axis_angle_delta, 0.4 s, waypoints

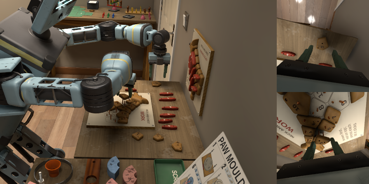R 475 16 69, 10 33 -94, -95 30 0, 50. L 653 250 62, 0 0 -100, 100 0 0, 64. Camera 465 -1131 695, 6 88 -47, 100 -4 6

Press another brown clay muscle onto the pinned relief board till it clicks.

right position: 0.0 -0.1 -0.3; rotation: 0.17 0.13 -0.98 0.2; gripper: 4.0
left position: 0.0 -0.1 0.0; rotation: 0.66 -0.75 -0.02 0.1
